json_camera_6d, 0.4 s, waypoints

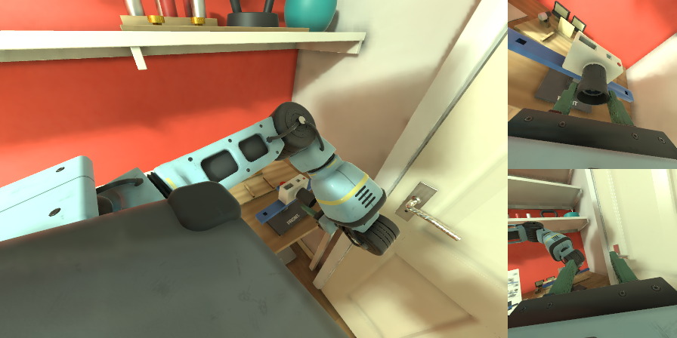R 365 287 209, 5 -86 51, 100 4 -3, 62. L 195 110 575, -39 -18 90, 76 -62 20, 54. Base. Head 51 39. Camera 616, 0 -78 -62
{"right": {"position": [0.365, 0.287, 0.209], "rotation": [-0.007, -0.507, -0.862, 0.999, 0.040, -0.032], "gripper": 0.062}, "left": {"position": [0.195, 0.110, 0.575], "rotation": [-0.523, -0.765, -0.376, 0.758, -0.619, 0.204], "gripper": 0.054}, "base": [0.000, 0.000, 0.000], "head": [0.889, 0.676]}

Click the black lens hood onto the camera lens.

{"right": {"position": [0.365, 0.285, 0.210], "rotation": [-0.009, -0.508, -0.861, 0.999, 0.039, -0.033], "gripper": 0.062}, "left": {"position": [0.198, 0.116, 0.575], "rotation": [-0.519, -0.766, -0.379, 0.756, -0.619, 0.214], "gripper": 0.045}, "base": [0.000, 0.000, 0.001], "head": [0.889, 0.676]}
